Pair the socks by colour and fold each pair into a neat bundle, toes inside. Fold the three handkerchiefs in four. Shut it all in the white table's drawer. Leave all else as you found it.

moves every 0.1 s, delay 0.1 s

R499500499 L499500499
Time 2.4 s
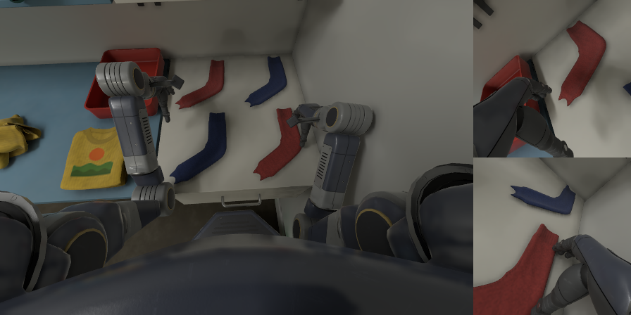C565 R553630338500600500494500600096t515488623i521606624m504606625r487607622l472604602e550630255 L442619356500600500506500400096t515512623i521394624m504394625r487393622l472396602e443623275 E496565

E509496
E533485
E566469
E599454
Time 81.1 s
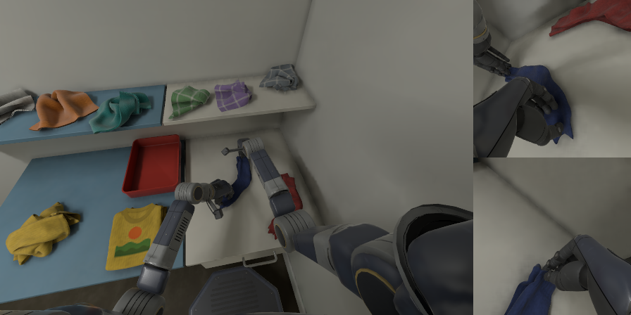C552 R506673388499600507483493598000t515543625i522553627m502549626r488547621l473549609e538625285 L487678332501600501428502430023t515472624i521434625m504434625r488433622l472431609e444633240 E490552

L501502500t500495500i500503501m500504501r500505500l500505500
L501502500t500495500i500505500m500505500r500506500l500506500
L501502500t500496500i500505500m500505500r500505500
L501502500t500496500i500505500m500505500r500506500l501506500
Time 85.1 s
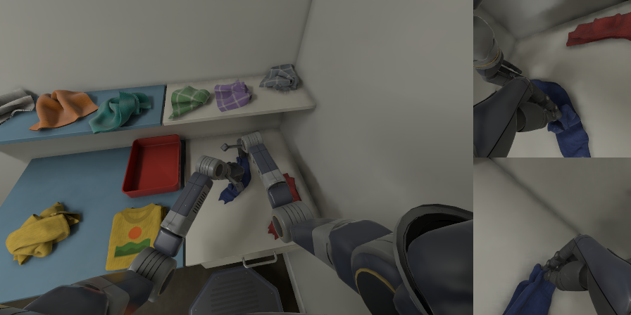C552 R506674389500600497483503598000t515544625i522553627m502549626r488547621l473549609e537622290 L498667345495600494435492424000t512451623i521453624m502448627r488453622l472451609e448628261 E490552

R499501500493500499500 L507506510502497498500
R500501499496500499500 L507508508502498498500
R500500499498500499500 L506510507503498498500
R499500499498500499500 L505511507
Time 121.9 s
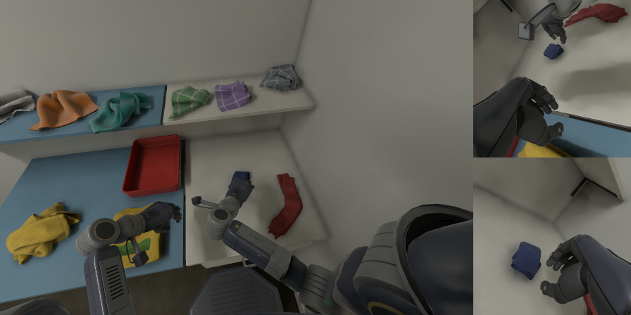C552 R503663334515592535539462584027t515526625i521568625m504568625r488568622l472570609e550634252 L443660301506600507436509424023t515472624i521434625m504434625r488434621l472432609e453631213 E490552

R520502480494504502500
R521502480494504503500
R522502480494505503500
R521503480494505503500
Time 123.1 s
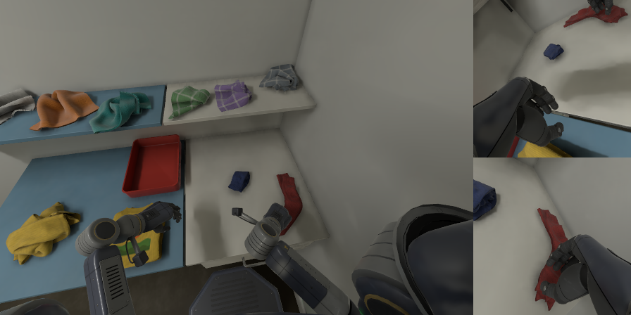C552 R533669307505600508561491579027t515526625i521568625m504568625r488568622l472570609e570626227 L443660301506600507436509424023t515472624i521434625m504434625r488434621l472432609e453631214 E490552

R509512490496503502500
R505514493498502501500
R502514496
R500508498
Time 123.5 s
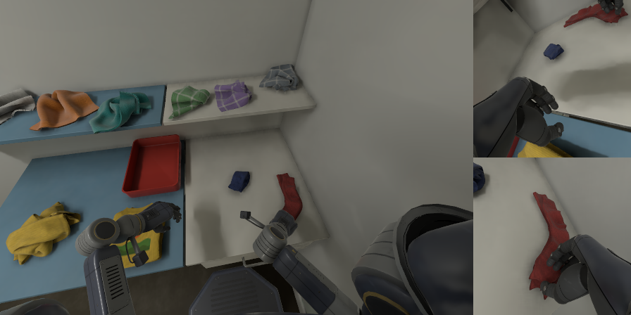C552 R537674303502600503564496577027t515526625i521568625m504568625r488568622l472570609e572624222 L443660301506600507436509424023t515472624i521434625m504434625r488434621l472432609e453631214 E490552

R500502498
hold
R499500499
hold
R499501499
R499502499
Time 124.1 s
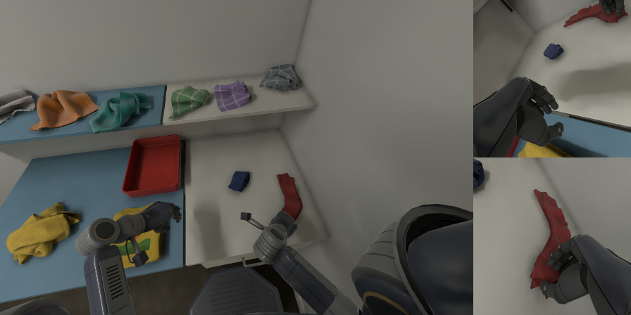C552 R537676303502600503564496577027t515526625i521568625m504568625r488568622l472570609e572623222 L443660301506600507436509424023t515472624i521434625m504434625r488434621l472432609e453631214 E490552

R499503499
R499503499
R499503499
R499503499
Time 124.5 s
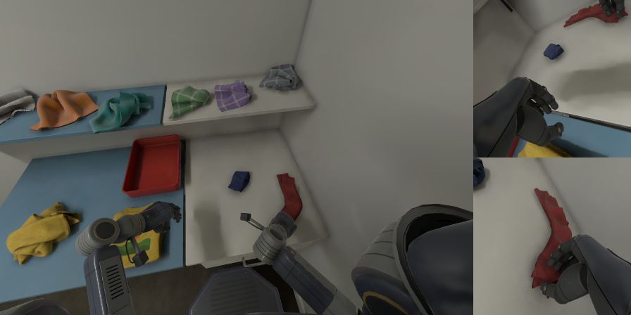C552 R537677303502600503564496577027t515526625i521568625m504568625r488568622l472570609e572623222 L443660301506600507436509424023t515472624i521434625m504434625r488434621l472432609e453631214 E490552

R500502499
R500502499
R499503499
hold
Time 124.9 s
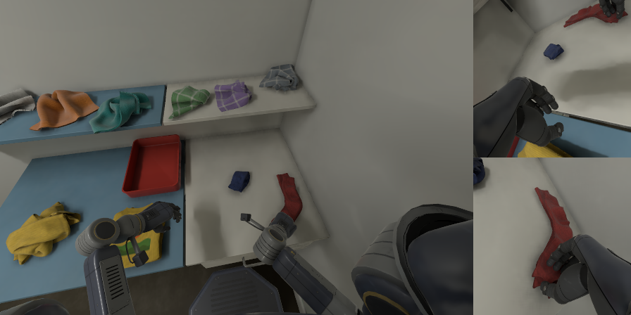C552 R537678303502600503564496577027t515526625i521567625m504567625r488568622l472570609e572623222 L443660301506600507436509424023t515472624i521434625m504434625r488434621l472432609e453631214 E490552

Ri501501500 L499501499
Rm500501501
hold
R499503499
Rt501499500m499502501
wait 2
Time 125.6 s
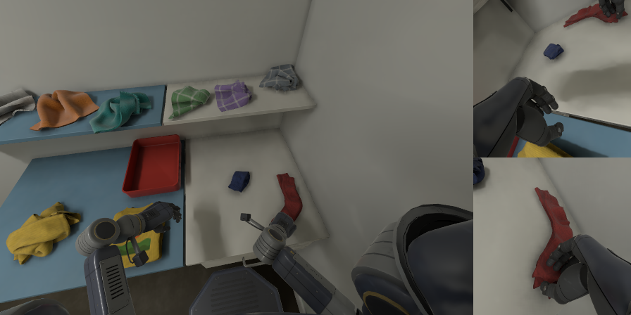C552 R537678303502600503564496576026t515526624i521567625m504567625r488568622l472570609e572624222 L443660302506600507436509424023t515472624i521434625m504434625r488434621l472432609e453631214 E490552

R499503498t500505500i500497501m500496501r500495500l500495500
R499502497m500495500
R498503497t500505500i500496500r500495500l500495500
R498503496t500505500i500493500m500494500r500495500l500495500
R498503496t500505500r500495500l500494500
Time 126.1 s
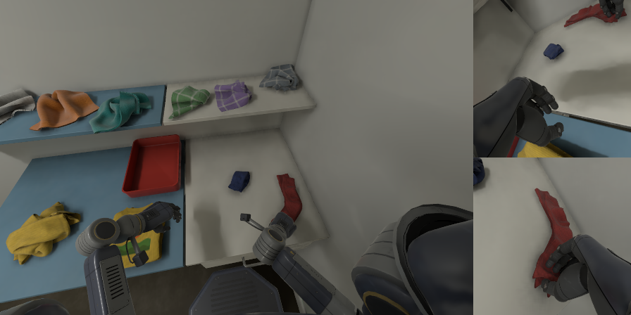C552 R537678303503600504564496576019t515530624i521564626m504563625r488564622l472565609e572623222 L443660302506600507436509424023t515472624i521434625m504434625r488434621l472432609e453631214 E490552

R498503496t500505500i500494500m500495500r500495500l500494500
R497503496t500505500i500493500m500495500r500495500l501494500
R497503496t500505500i500493499m500495500r500495500l501494500
Rt500505500i500492499m500495500r500495500l500494500
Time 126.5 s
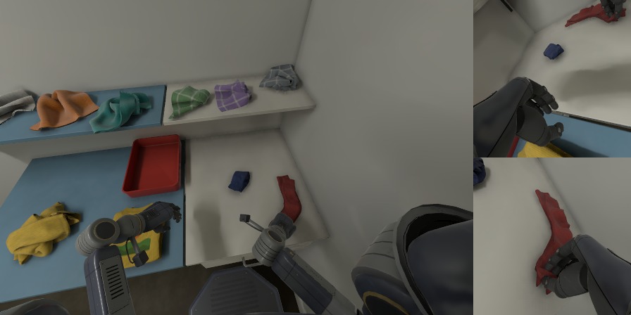C552 R537678303503600504564496576008t515535625i521558626m504558625r488558622l472558609e572623222 L443660302506600507436509424023t515472624i521434625m504434625r488434621l472432609e453631214 E490552

R498503496t500506500i500493499m500495500r500495500l500495500
Rt500506500i500494499m500495500r500495500l500494500
R498503497t500508499i500493498m500495500r500495500
Rt500505499i499496499m500499500r500495500
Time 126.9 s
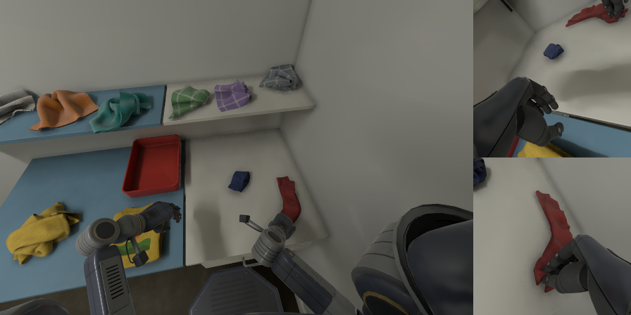C552 R536678302502600503564496576000t515538626i521552626m504553626r488551622l472551610e572623222 L443660301506600507436509424023t515472624i521434625m504434625r488434621l472432609e453631214 E490552

Rt502521492i498488495m501495497
Rt504536483i497480491m501491495
Rt506546473i497474486m501487493
Ri497473487
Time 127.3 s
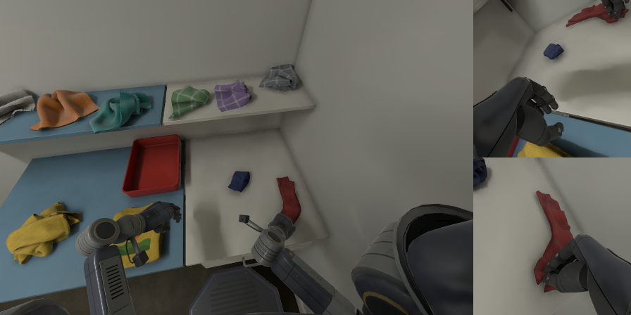C552 R536678302502600503564496576000t515539626i522552626m503551625r488547622l472548609e572623222 L443660301506600507436509424023t515472624i521434625m504434625r488434621l472432609e453631214 E490552

Rt506544474
Rm503491495
hold
R500500498
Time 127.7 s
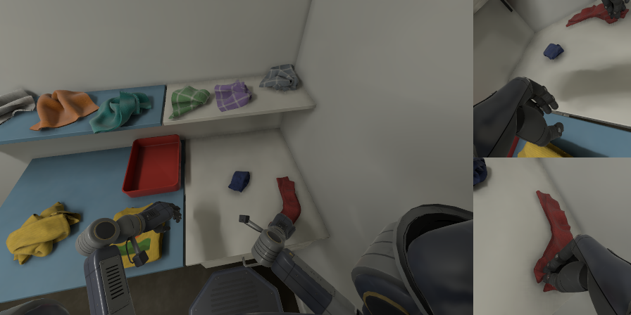C552 R536678302502600503564496576000t515540625i522551626m503549624r488546622l472548609e572623222 L443660302506600507436509424023t515472624i521434625m504434625r488434621l472432609e453631214 E490552

R500496499m502490495
R502492501
R503488503
R504486504m498489494
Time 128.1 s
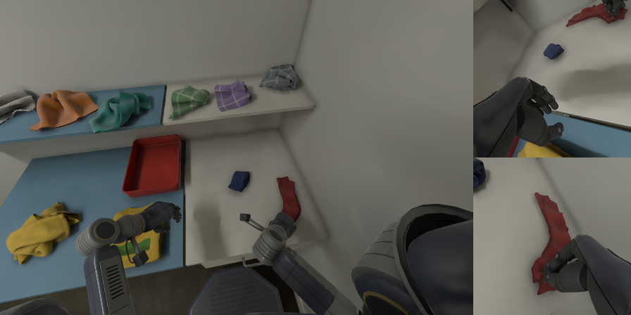C552 R537676302502600503564496577000t516540625i522551626m507550625r488546622l472548609e572623222 L443660301506600507436509424023t515472624i521434625m504434625r488434621l472432609e453631214 E490552

R505486506499499501500
R506487507498498502500
R506487508497498502500
R507488509497498502500
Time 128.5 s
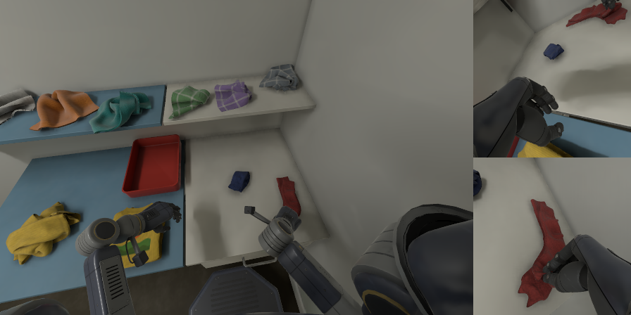C552 R539670305501600501563499577000t515540625i522552626m503549625r488546622l472548609e571623221 L443660301506600507436509424023t515472624i521434625m504434625r488434621l472432609e453631214 E490552

R509490510497498503500
R508492509497498503500
R507493507497499502500
R504496504
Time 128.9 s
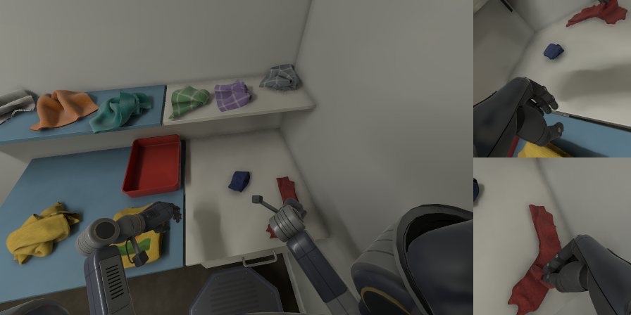C552 R543666309496600496561506579000t515540625i522552626m503549625r488546622l472548609e568625222 L443660301506600507436509424023t515472624i521434625m504434625r488434621l472432609e453631214 E490552

R501499501500499500500
R500500499
hold
hold
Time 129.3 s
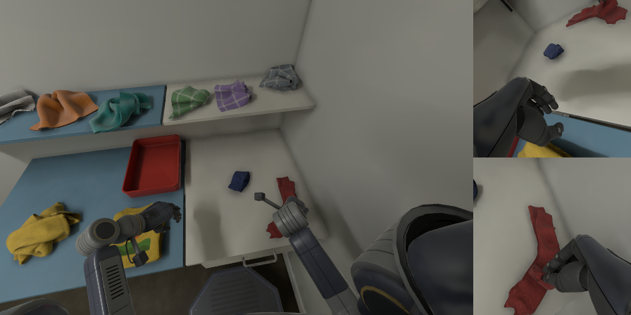C552 R544665311496600494560507580000t515540625i522552626m503549625r488546622l472548609e567625222 L443660301506600507436509424023t515472624i521434625m504434625r488434621l472432609e453631214 E490552

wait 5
R502500502
R505501507
R507503510500499500500
R508505512
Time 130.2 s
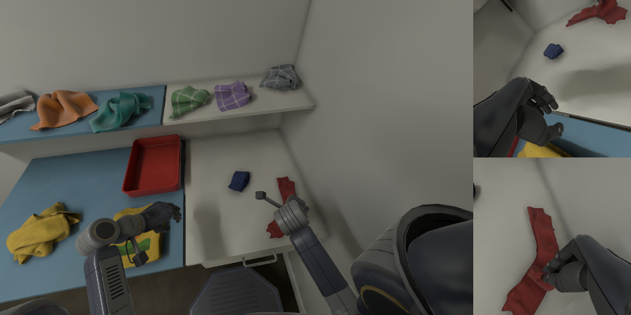C552 R546665313496600494560507580000t515540625i522552626m503549625r488546622l472548609e566626223 L443660301506600507436509424023t515472624i521434625m504434625r488434621l472432609e453631214 E490552

R509506513500498500500
R509507512
R508508511500498500500
R507510510
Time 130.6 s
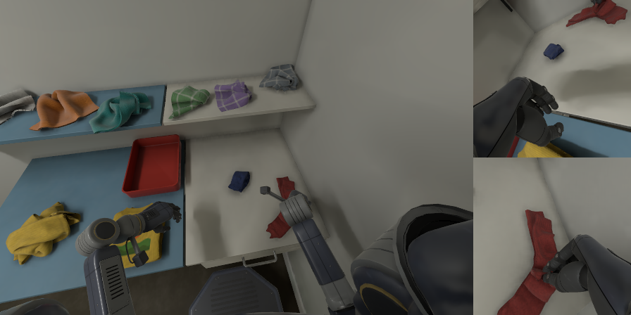C552 R550668318496600494558508581000t515540625i522552626m503549625r488546622l472548609e563627225 L443660301506600507436509424023t515472624i521434625m504434625r488434621l472432609e453631214 E490552

R506512509501498500500
R505513508
R504511506500499499500
R503509504500499499500
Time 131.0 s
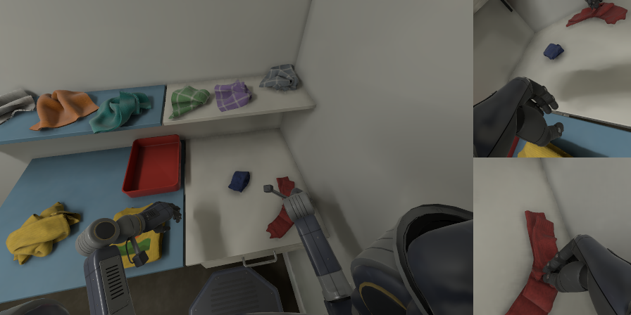C552 R553673323496600494555508583000t515540625i522552626m503549625r488546622l472548609e561628227 L443660301506600507436509424023t515472624i521434625m504434625r488434621l472432609e453631213 E490552

R501505501
hold
hold
hold
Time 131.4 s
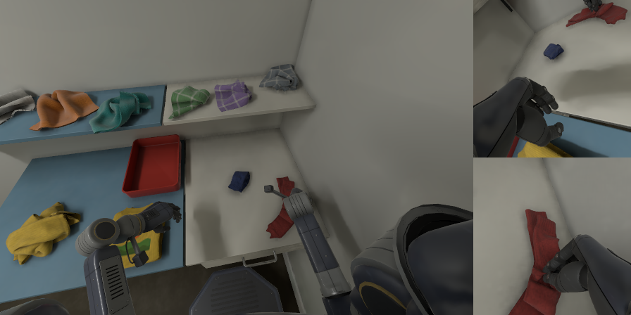C552 R554676324496600494555507583000t515540625i522552626m503549625r488546622l472548609e560629228 L443660301506600507436509424023t515472624i521434625m504434625r488434621l472432609e453631213 E490552

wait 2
R502501502t505539478i497477488m502493495r500502500l500502500
R504501506t502520490i498491496m501502498r500508500l499506500
R504501507t500496498i499507499m501513500r499520502l499516500
R504501507t500487500i499513500m500514501r500514500l500518500
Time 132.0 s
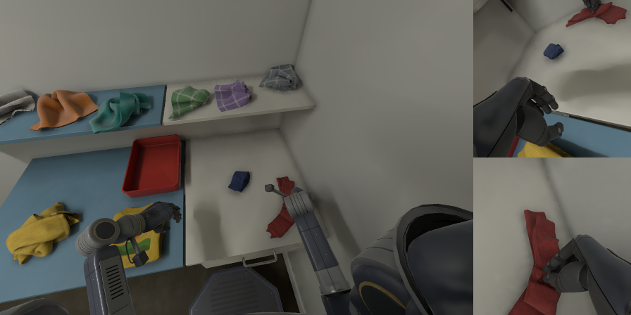C552 R555676325497600494555507583000t515541625i522553626m504550624r488547622l472549609e559629229 L443660301506600507436509424023t515472624i521434625m504434625r488434621l472432609e453631214 E490552

R505500507t501484501i500516500m500515502l501513500
R505499507t500487501i500510499m500507501r501504499
R503498505501500500500t500496500i500502499
R502495503m500499500r500503500l500501500
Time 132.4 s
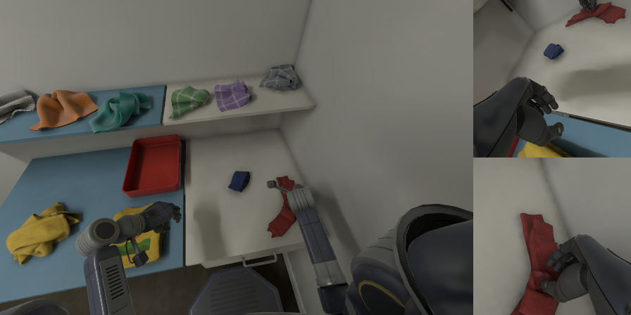C552 R557676329496600493555507583022t515529625i521567626m504566625r487563622l472567609e557631232 L443660301506600507436509424023t515472624i521434625m504434625r488434621l472432609e453631213 E490552

R500493500501501499500i500498500
R499491499502501499500
R498490498502501499500
R499490498502502499500
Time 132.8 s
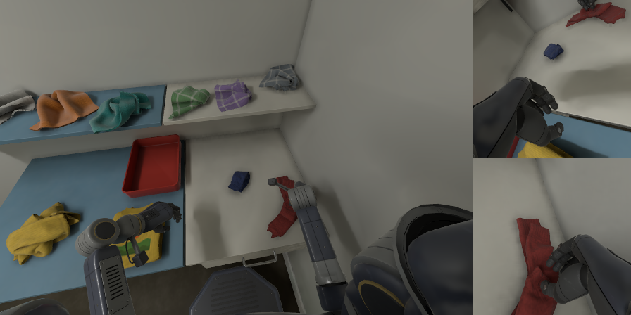C552 R558673330497600496555505583024t515527624i521566625m504566625r488566622l472568609e557631232 L443660301506600507436509424023t515472624i521434625m504434625r488434621l472432609e453631213 E490552

R499490498
R498491498501501499500
R498494498
R499498499501500499500
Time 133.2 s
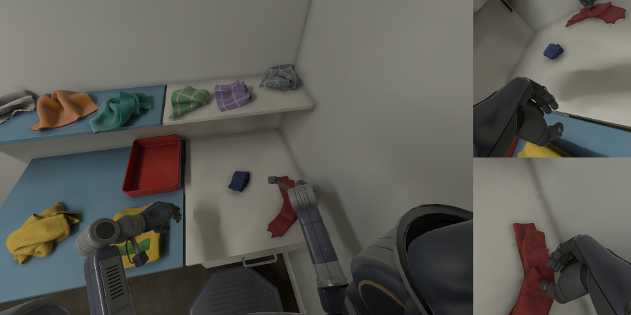C552 R558669330498600497557503582023t515527624i521566625m504566625r488566622l472568609e557631232 L443660301506600507436509424023t515472624i521434625m504434625r488434621l472432609e453631213 E490552

hold
hold
R496500494500501500500
R493499489500502500500
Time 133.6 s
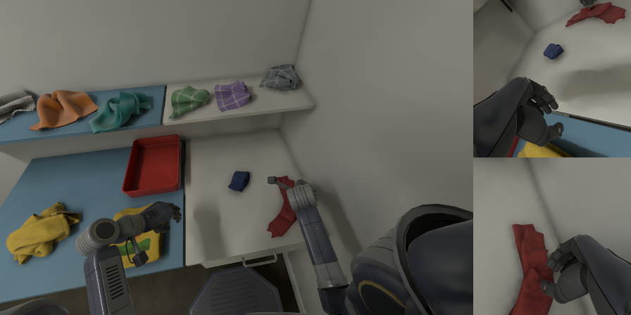C552 R558669330499600498557502582023t515527624i521566625m504566625r488566622l472568609e557630232 L443660301506600507436509424023t515472624i521434625m504434625r488434621l472432609e453631213 E490552

R490499485500502499500
R488500482500503499500
R486499480501504500500
R484499478501504500500
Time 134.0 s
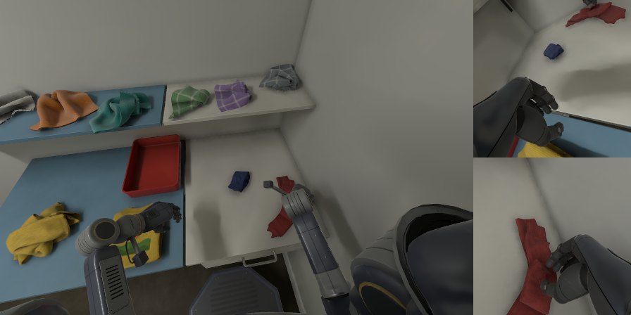C552 R554668325500600498560502580023t515527624i521566625m504566625r488566622l472568609e561629228 L443660301506600507436509424023t515472624i521434625m504434625r488434621l472432609e453631213 E490552

R484500478500504499500e512495495
R483501478500504499500e511496497
R481503478501503500500e509497497
R481505477500504500500
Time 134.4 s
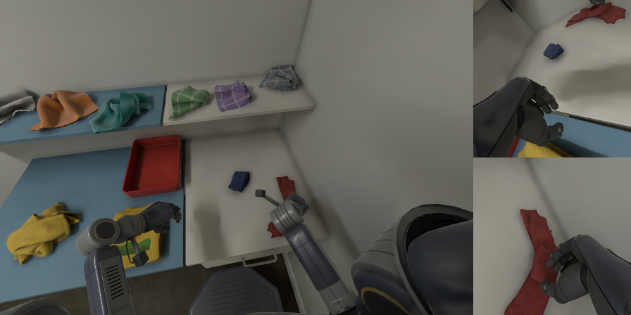C552 R547669315500600500565500576023t515527624i521566625m504566625r488566622l472568609e566626225 L443660301506600507436509424023t515472624i521434625m504434625r488434621l472432609e453631214 E490552

R482507478500504499500
R484510480500503499500
R488512485500503500500
R492513489
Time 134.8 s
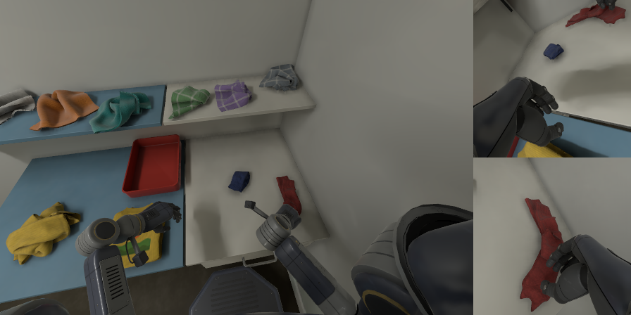C552 R539671306501600501569499572023t515527624i521566625m504566625r488566622l472568609e569625224 L443660301506600507436509424023t515472624i521434625m504434625r488434621l472432609e453631214 E490552

R495513493500501500500
R497512495
R498507497
hold
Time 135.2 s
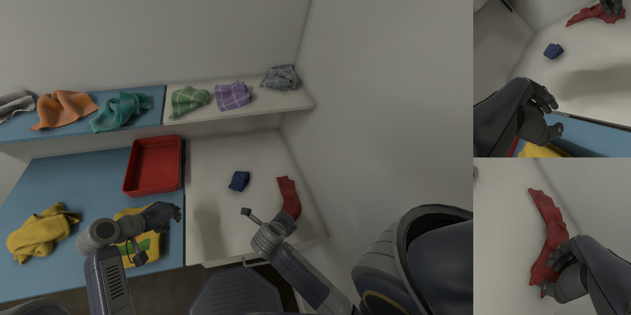C552 R537677303501600501571499571023t515527624i521566625m504566625r488566622l472568609e570625224 L443660301506600507436509424023t515472624i521434625m504434625r488434621l472432609e453631214 E490552

hold
R499500499
R499501499
R499503499
R499503499
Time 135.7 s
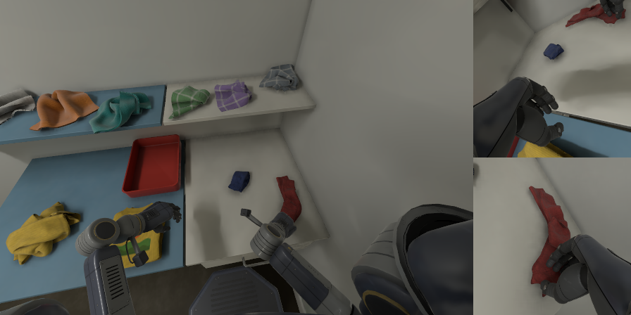C552 R537678303501600501571499571023t515527624i521566625m504566625r488566622l472568609e570625224 L443660301506600507436509424023t515472624i521434625m504434625r488434621l472432609e453631214 E490552

R500503499
R499503499
R499503499m500501500
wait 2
Rt500501500i501501501
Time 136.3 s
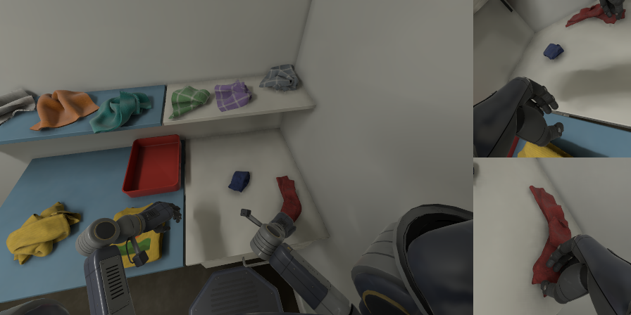C552 R537679303501600501571498571023t515528624i521565625m504565625r488566622l472568609e570625224 L443660302506600507436509424023t515472624i521434625m504434625r488434621l472432609e453631214 E490552

hold
R499502499
Rm500501501
hold
R499502498
hold
Ri500502500
Rt500504500i500496500m500496500r500495500l500495500
Ri500495500m500495500
R499503498t500504500m500495500r500494500l500494500
Rt500504500i500494500m500495500r500494500l500494500
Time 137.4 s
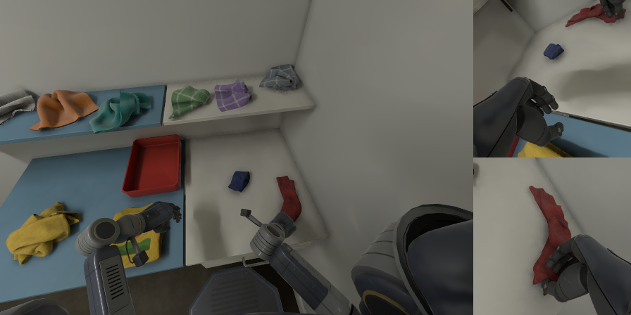C552 R537679303501600501571498571017t515531624i521563626m504563625r488563622l472565609e570625224 L443660302506600507436509424023t515472624i521434625m504434625r488434621l472432609e453631214 E490552

Rt500504500i500495500m500495500r500494500l500494500
Rt500504500i500494500m500495500r500494500l500494500
Rt500504500i500494500m500495500r500494500l500494500
Rt500504500i500494500m500495500r500494500l501494500
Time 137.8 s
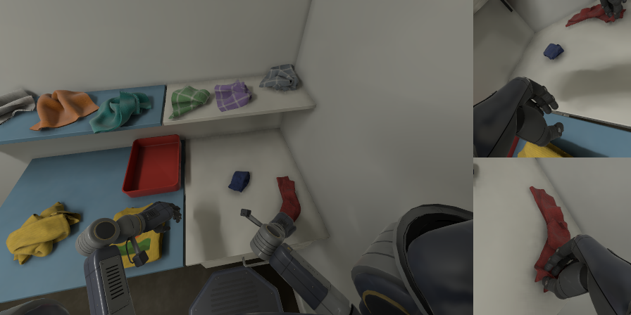C552 R537679303501600501571498571007t515535624i521557626m504557625r488556622l472558610e570625224 L443660302506600507436509424023t515472624i521434625m504434625r488434621l472432609e453631214 E490552

Rt500505500i500494499m500495500r500494500l501494500
R498502497t500505500i500493499m500494500r500495499l501495500
Rt500506500m500494500
R499503498i499497499m500498499
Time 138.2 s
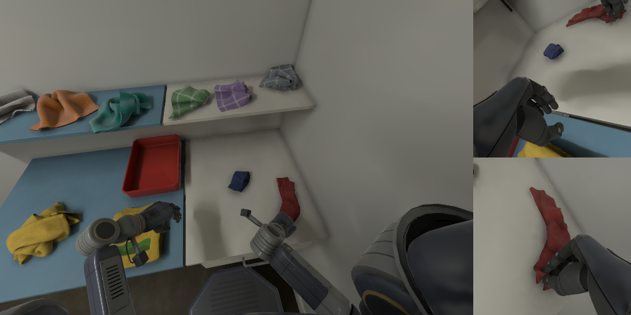C552 R537679303501600501571498571000t515537625i521552626m504553626r487549622l472551610e570625224 L443660301506600507436509424023t515472624i521434625m504434625r488434621l472432609e453631214 E490552

Rt502521493i498489496m501494497
Rt504536483i497481492m501490495
Rt506546473i497475487m501486493
R499503498m501487493
hold
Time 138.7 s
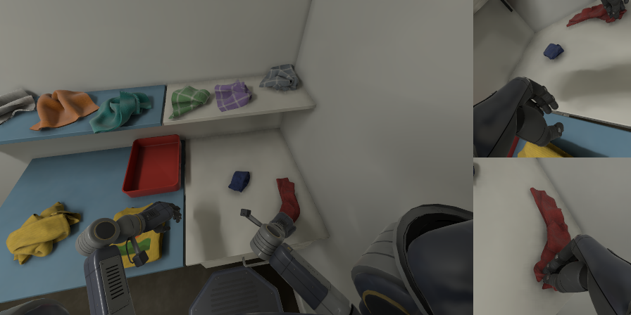C552 R537679303501600501571499571000t515540625i522550625m505550626r488547621l473549610e570625224 L443660302506600507436509424023t515472624i521434625m504434625r488434621l472432609e453631214 E490552

R498502498
R498502497
R498503497
R498503497
hold
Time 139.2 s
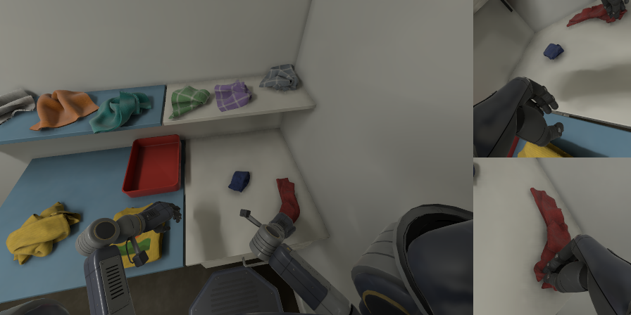C552 R537679303501600501571498571000t515540625i522550626m504550626r488547621l473549610e570625224 L443660301506600507436509424023t515472624i521434625m504434625r488434621l472432609e453631214 E490552

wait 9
R500499498
R501495499
R502490501
R503487503
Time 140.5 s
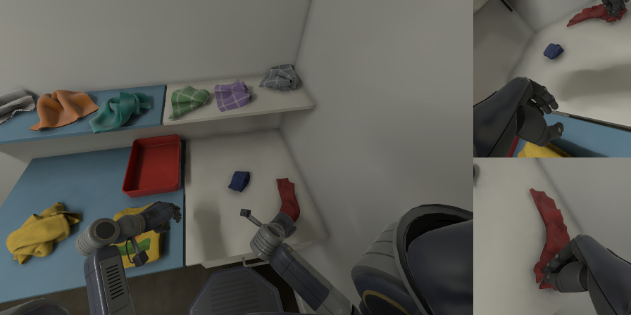C552 R537677303501600501571499571000t514541625i522550626m504550626r488547621l473549610e570625224 L443660301506600507436509424023t515472624i521434625m504434625r488434621l472432609e453631214 E490552

R505486505500499501500
R507486506499498501500
R510487508498497501500
R511488510498496502500
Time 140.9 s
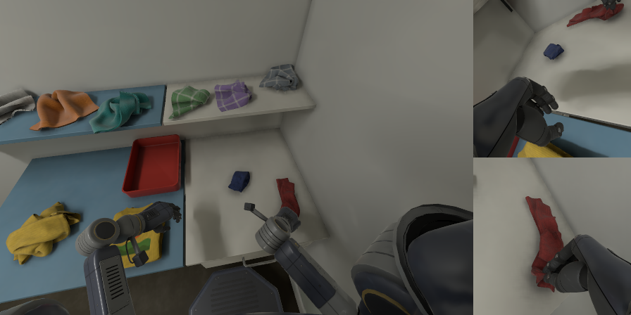C552 R540671305500600499569501572000t514541625i522550626m504550626r488547621l473549610e569625223 L443660301506600507436509424023t515472624i521434625m504434625r488434621l472432609e453631214 E490552

R512490510499496502500
R512492511499496502500
R512496512498496501500
R511500512498496501500
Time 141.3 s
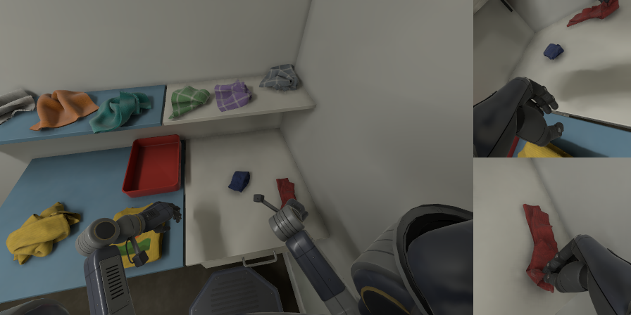C552 R545667311497600496564505576000t514541625i522550626m504550626r488547621l473549610e568625222 L443660301506600507436509424023t515472624i521434625m504434625r488434621l472432609e453631214 E490552

R511503513499496501500
R511505514499496501500
R510507512499496501500
R508508510499496501500
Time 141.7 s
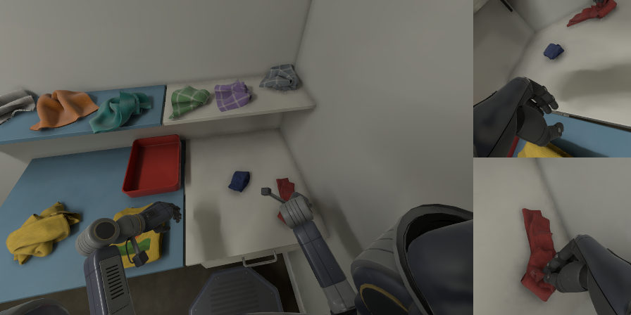C552 R550668316495600494560508580000t514541625i522550626m504550626r488547621l473549610e564627224 L443660301506600507436509424023t515472624i521434625m504434625r488434621l472432609e453631214 E490552

R507510509
R505511507
R503511504t507543475
R502509502
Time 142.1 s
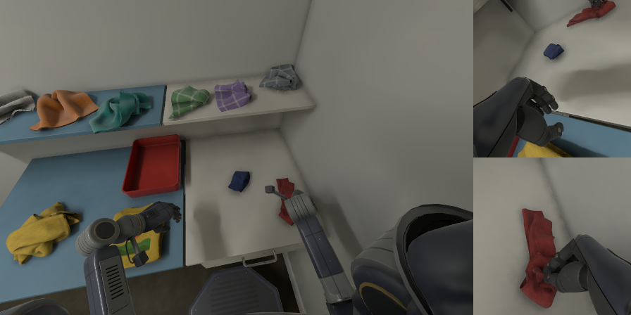C552 R553673320495600492557509582000t514541625i522550626m504550626r488547621l473549610e562628226 L443660301506600507436509424023t515472624i521434625m504434625r488434621l472432609e453631213 E490552

hold
R500501499
hold
R499500499
R499500500t506542475
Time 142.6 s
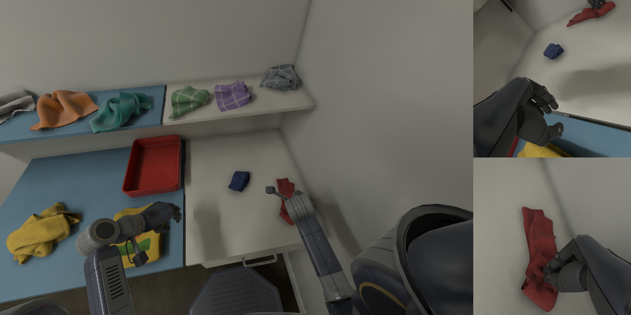C552 R554675321495600492557509582000t514541625i522550626m504550626r488547621l473549610e561628226 L443660301506600507436509424023t515472624i521434625m504434625r488434621l472432609e453631214 E490552

R501501503t505530484i498485492m500494495r499505501l499505500
R504502505t502505496i499503499m500508499r499515501l498511501
R505502507t501487500i500515500m500515500r500518500l498518501
R505501507t502483500i502518501m501514500r501513500l500514500
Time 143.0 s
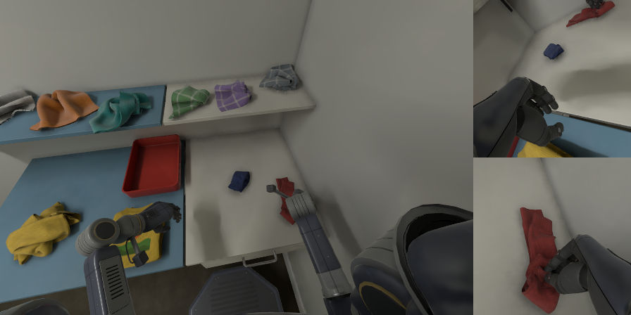C552 R555676323495600492557509582000t513542623i520554626m503554625r487556622l471556610e560629227 L443660301506600507436509424023t515472624i521434625m504434625r488434621l472432609e453631214 E490552

R505499507t502480501i501516499m501513500r501509500
R505499507t500491500i500506499m500506500l501506499
R504498506501500499500t500498500i500500499m500502500l501504499
R503496505i500498500
